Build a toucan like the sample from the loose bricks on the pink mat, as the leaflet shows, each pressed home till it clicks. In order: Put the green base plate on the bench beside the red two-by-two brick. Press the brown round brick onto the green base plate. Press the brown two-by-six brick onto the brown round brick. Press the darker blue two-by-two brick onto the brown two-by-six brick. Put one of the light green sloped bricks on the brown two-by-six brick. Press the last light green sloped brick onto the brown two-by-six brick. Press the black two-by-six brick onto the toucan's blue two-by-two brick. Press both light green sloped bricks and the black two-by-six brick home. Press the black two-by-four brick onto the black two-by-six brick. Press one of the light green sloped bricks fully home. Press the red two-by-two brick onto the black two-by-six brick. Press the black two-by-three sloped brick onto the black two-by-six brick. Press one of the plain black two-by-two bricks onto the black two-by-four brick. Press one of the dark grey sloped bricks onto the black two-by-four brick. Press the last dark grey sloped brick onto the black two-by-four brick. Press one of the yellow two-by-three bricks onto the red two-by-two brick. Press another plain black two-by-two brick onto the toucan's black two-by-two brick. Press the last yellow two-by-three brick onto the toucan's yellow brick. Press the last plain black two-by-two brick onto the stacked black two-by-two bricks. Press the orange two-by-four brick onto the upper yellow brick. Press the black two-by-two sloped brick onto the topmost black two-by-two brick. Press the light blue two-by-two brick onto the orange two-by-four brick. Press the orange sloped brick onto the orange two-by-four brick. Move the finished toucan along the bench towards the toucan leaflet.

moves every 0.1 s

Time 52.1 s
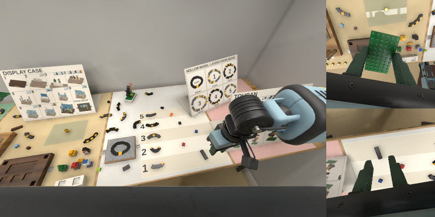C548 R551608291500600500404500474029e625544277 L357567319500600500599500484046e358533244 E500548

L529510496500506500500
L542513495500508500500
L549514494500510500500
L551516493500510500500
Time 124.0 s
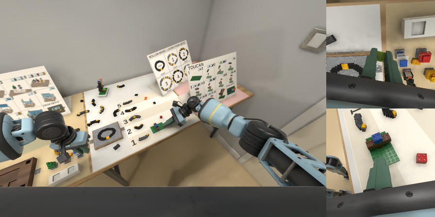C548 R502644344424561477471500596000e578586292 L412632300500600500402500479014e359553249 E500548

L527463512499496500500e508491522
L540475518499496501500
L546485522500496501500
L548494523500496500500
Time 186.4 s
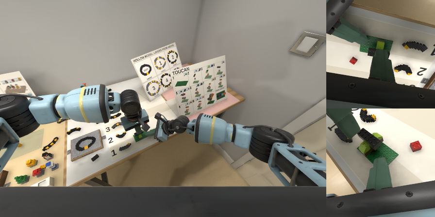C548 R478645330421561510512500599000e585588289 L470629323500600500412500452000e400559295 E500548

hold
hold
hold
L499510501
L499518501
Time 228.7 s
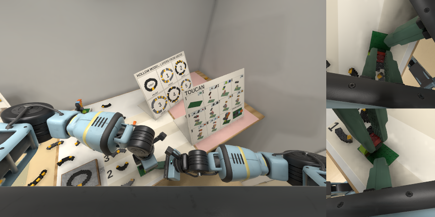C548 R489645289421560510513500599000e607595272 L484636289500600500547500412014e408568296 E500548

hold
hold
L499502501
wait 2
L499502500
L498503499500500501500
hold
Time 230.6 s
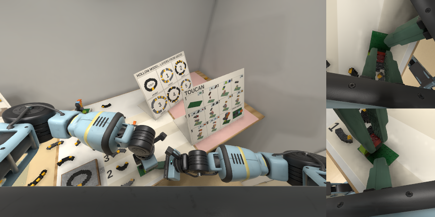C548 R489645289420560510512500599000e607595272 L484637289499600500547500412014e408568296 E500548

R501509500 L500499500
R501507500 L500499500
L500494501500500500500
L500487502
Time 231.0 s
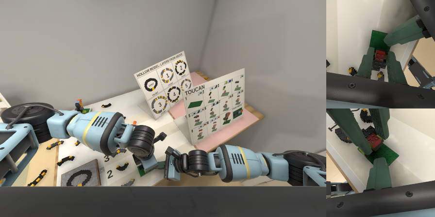C548 R490645288421560510513500599000e607595272 L484635289500600500547500412024e408568296 E500548

L499477504500501500500
L495470508500504500506
L486470522500507500500
L477476536499510500500
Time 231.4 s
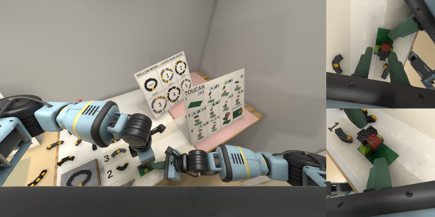C548 R489645289421560510513500599000e607595272 L481624293500600500542500409030e404561296 E500548

L472485544499511500500e475480491
L470492547500511500500e478485491
L470497547500512500500e482490491
L469500547500512500500e486495493
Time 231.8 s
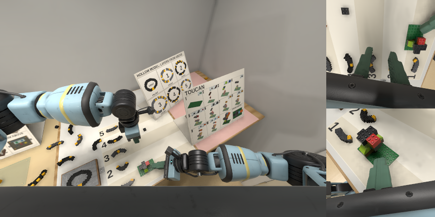C548 R489645289421560510513500599000e607595272 L469619313500600500526500403030e395554293 E500548

Re498499503 L469500548500512500500e490495495
L470502547500511500500
L470500548501511500500
L470502547501512500500
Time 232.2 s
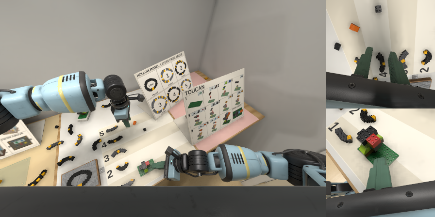C548 R489645289421560510513500599000e607595272 L456619334501600500509500400030e392553291 E500548

L470504547500512500500
L471507546500512501500
L472516544501512501500e515505508
L476524539501511500500e518509509
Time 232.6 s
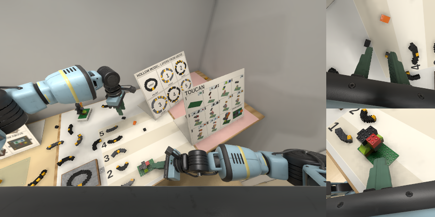C548 R489645289421560510513500599000e607595273 L443622353500600500491500400030e396554293 E500548

L485528525500509500500
L494526511500507501500
L498516503
L500506501501501500500
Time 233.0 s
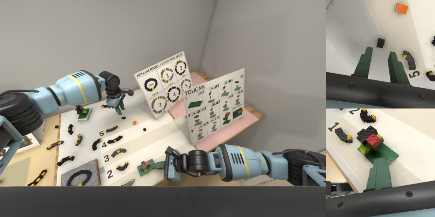C548 R489645289421560510513500599000e607594272 L439632360500600499481499402030e402559295 E500548

hold
hold
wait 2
L500502500
hold
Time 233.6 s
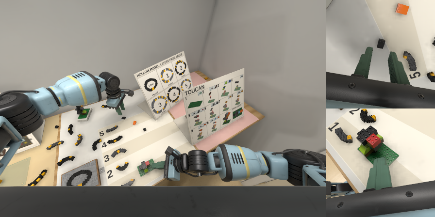C548 R489645289421560510513500599000e607594273 L439632360500600500481500402030e401559295 E500548

hold
hold
L499512500500501500492
L498523500
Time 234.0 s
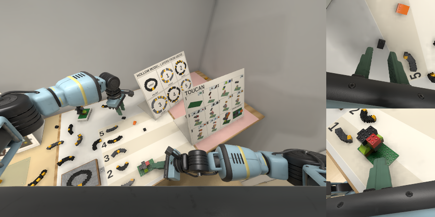C548 R489645289421560510513500599000e607595273 L439634360500600500481500402023e402560295 E500548

L497527499500501500500
L498523500500501500500
L499520500
L500517500
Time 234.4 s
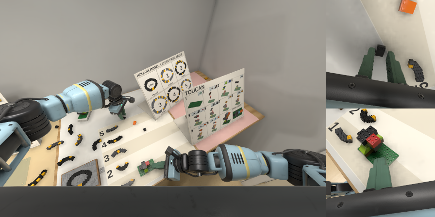C548 R489645289421560510513500599000e607595273 L438645360500600500480500402022e404566295 E500548

L500510501
L500504501
hold
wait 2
L499501500
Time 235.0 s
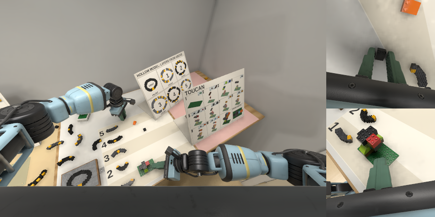C548 R489645289421560510513500599000e607595273 L438647360500600500480500402022e405567295 E500548

hold
hold
L500500501500500500478
hold
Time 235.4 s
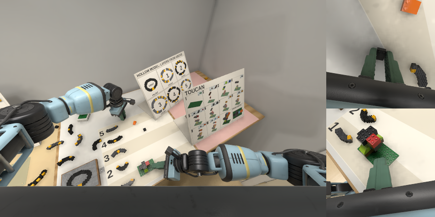C548 R489645289421560510513500599000e607595273 L438647360500600500480500402015e405567295 E500548

hold
hold
L500498500
L500485500
L499469501e490481501
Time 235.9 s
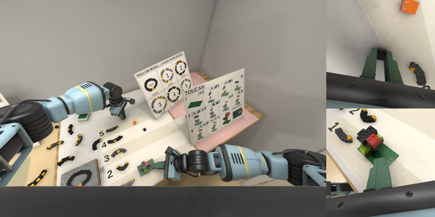C548 R489645289421560510513500599000e607595272 L438644360500600500480500402015e404566295 E500548

L500456499500496500500e487474500
L504451494499492500500e486474498
L510457480499490500500e481478494
L517470465499489500500e478484490
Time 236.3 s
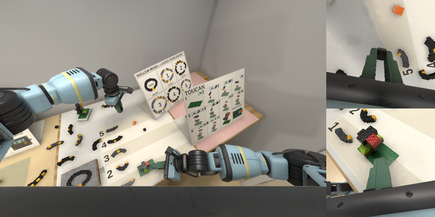C548 R489645288421560510513500599000e607595272 L440625356500600500489500401015e397555293 E500548

L522482456500489500500e480490489
L524490452500489500500e484495490
L524497451499489500500e488499492
L525500451499489499500e492501494
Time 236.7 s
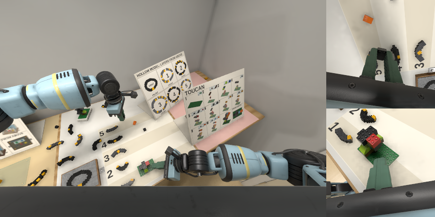C548 R489645289421560510513500599000e607595273 L450619336499600501506501400015e389552289 E500548

L525501450499489499500e495502496
L525501450499489500500e499503499
L525501450499489500500e503504502
L526501451499489500500
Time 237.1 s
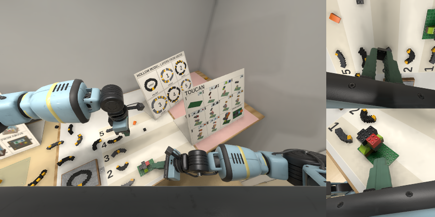C548 R489645289421560510513500599000e607595272 L460619314500600501522501403015e388553288 E500548

L525503451499489500500
L525504451500489500500
L524509452500489499500
L522514456499489499500e520516509
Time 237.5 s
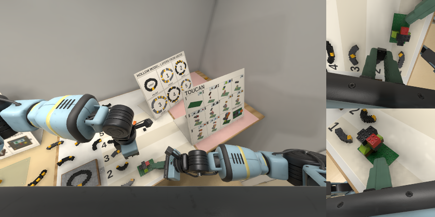C548 R489645289421560510513500599000e607595273 L471621293500600501538501408015e394558292 E500548

L515519469499491500500e517516506
L508520484500494500500e510515502
L503513494
hold
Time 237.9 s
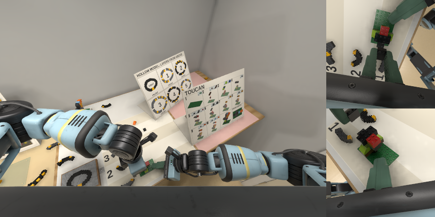C548 R489645289421560510513500599000e607595272 L476628284500600500547500412015e399564293 E500548

L500501501
hold
L499501500
L498505500
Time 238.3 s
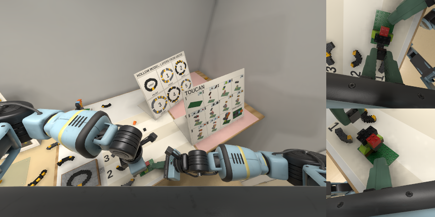C548 R489645289421560510513500599000e607595272 L476629284500600500547500412015e399564293 E500548

L498510500
L499513500
L499513501
L499511501
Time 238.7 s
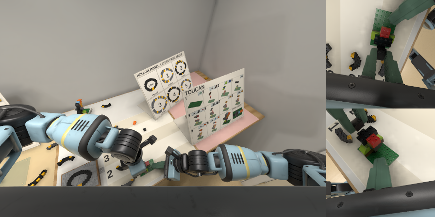C548 R489645289421560510513500599000e607595272 L475634284500600500547500412015e399567292 E500548

L500510501
L500506500
L500502500
hold
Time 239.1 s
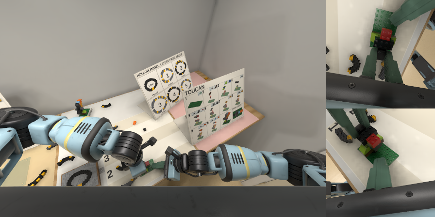C548 R489645289421560510513500599000e607595272 L475636284500600500547500412015e399568292 E500548

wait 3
L500500501
hold
L500499501
hold
hold
L500501500499499500500
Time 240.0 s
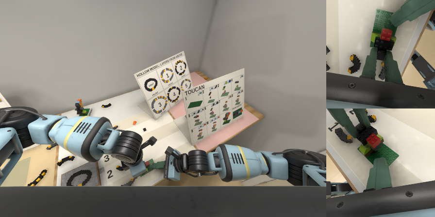C548 R489645289421560510513500599000e607595272 L475636284500600500547500412015e399568292 E500548

L501502501
L501502502
L501502502
L500501502
hold
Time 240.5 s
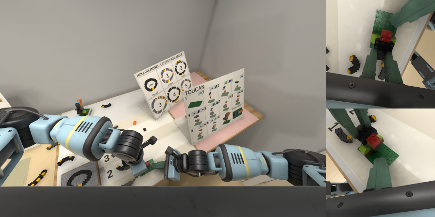C548 R489645289421560510513500599000e607595273 L475636284500600499547499412015e399568292 E500548

L500501501
hold
L501501500
hold
L501501499
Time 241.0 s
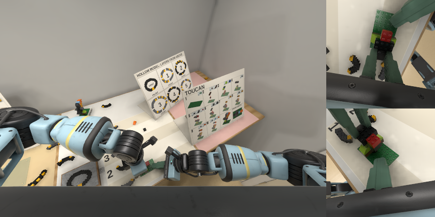C548 R489645289421560510513500599000e607595273 L475636284500600500547500412015e400568292 E500548

hold
L501501499
hold
hold
L500501501
hold
L500501502
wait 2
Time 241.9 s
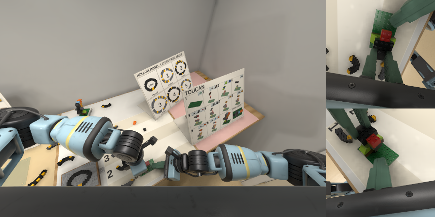C548 R489645289421560510513500599000e607594273 L476636284500600499547499412015e399568292 E500548

L500500501
hold
hold
L500501501
hold
L499502502
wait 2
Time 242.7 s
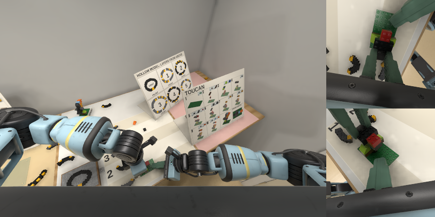C548 R489645289421560510513500599000e607595273 L475636284500600499547499412015e399568292 E500548

hold
L500501501
L500502500
L501501500
hold
L501502499
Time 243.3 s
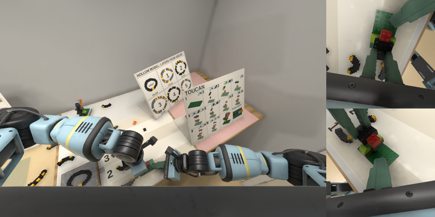C548 R489645289421560510513500599000e607595272 L476636284500600500547500412015e400569292 E500548

hold
L501501499
hold
L500501500
L500502501
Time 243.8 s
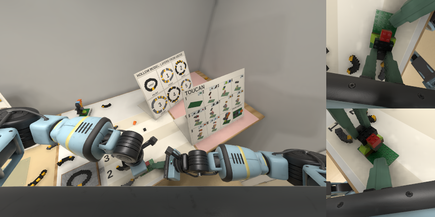C548 R489645289421560510513500599000e607595272 L476636284500600500547500412015e400569292 E500548

hold
L500501501
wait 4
L500503501
hold
L501504500
L501505500
hold
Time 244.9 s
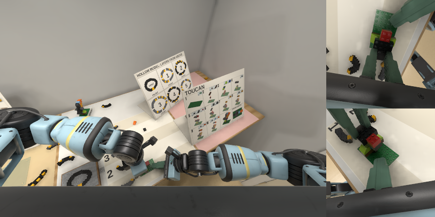C548 R489645289421560510513500599000e607595273 L476636284500600500547500412015e400569292 E500548

L501505500500500499500
hold
hold
R501509500 L501506501
R501511500 L501506501500500499500
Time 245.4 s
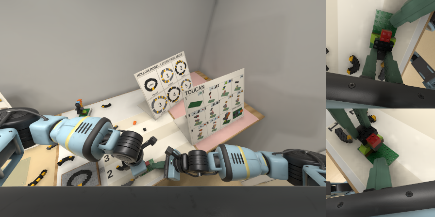C548 R489645289421560510513499599000e607595273 L475637284500600500547500412015e399569292 E500548

L502506501
L502506502
hold
hold
L501504501500500500500
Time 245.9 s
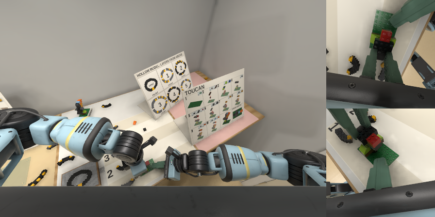C548 R489645289420560510513499599000e607595273 L476637285501600500547500412015e399569292 E500548

L500501500500500501510
R501509500
R501507500 L500499500
L499494500
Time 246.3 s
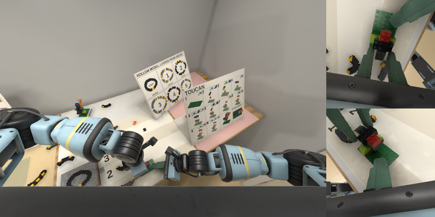C548 R489645288421560510513500599000e607595272 L476636284500600500547500412025e400569292 E500548

L499487501
L500478503
L500472508500499500505
L499472523
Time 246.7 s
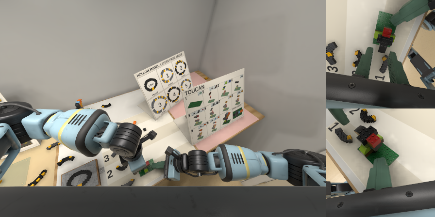C548 R489645289421560510513500599000e607595272 L475626287500600500548500412030e399564293 E500548

L499475538
L499483547499499500500e499482503
L498491551e502487503
L498497552500498500500e505493504
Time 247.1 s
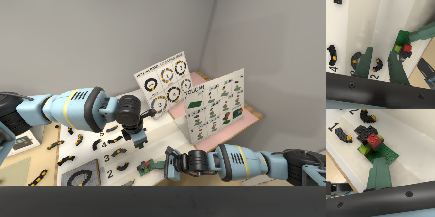C548 R489645289421560510513500599000e607595273 L475620307500600499549500413030e399557294 E500548

L498501552e508497505
L498504552e511500506
L498508552501499500500e514502506
L498517548501498500500e517507506
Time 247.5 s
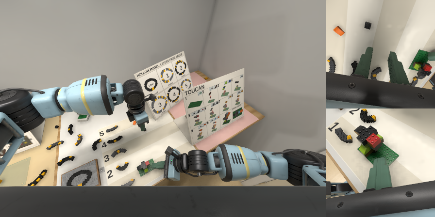C548 R489645289421560510513500599000e607595273 L474622330500600500551500414030e404557297 E500548

L498525541e518511505
L499528525500499500500e514513503
L500524511
L500515502
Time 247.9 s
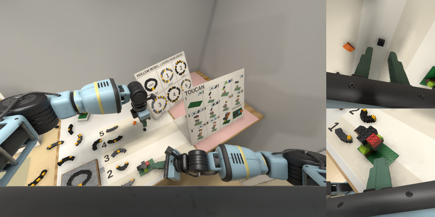C548 R489645289421560510513500599000e607595272 L474632339500600499552499415030e410562298 E500548

hold
hold
hold
hold
L500501501
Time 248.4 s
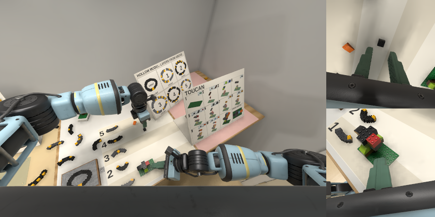C548 R489645289421560510513500599000e607595273 L474633339500600500552500415030e410562298 E500548

L500507501500502500500
L500517500500505500500
L500524499500505500500
L500524499500504500500
